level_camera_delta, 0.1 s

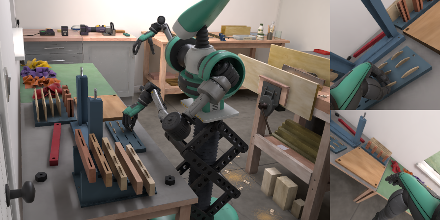R -100 436 2076, 0 100 0, -93 0 -36, 96, tips 15 -12 123, 21 106 124, 4 106 125, -13 107 122, -28 104 102. L -130 700 1543, 0 100 0, 93 0 38, 0, tips 15 -38 125, 24 -53 126, 6 -53 126, -10 -40 66, -21 -39 60. Base. Camera 737, 2 36 93, 100 -6 0

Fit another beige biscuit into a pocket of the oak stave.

R500500500 L500499500500500500501t505463479i496516491m498517489r500500497l501500497 B500500500
